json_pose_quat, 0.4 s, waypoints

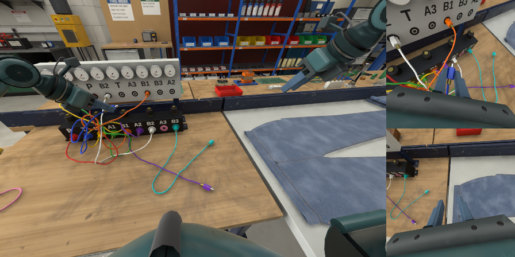R 459 -372 301, 51 13 -85, 25 -97 1, 32. L 564 230 218, 48 -47 -74, -70 -72 0, 18. Base. Camera 114 -12 454, 77 -11 -63, -15 -99 0
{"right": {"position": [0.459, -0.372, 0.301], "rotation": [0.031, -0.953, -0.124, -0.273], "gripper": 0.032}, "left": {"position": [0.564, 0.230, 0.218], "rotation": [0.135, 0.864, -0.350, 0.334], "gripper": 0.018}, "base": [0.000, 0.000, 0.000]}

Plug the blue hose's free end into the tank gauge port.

{"left": {"position": [0.624, 0.236, 0.230], "rotation": [0.046, 0.925, -0.121, 0.357], "gripper": 0.000}}
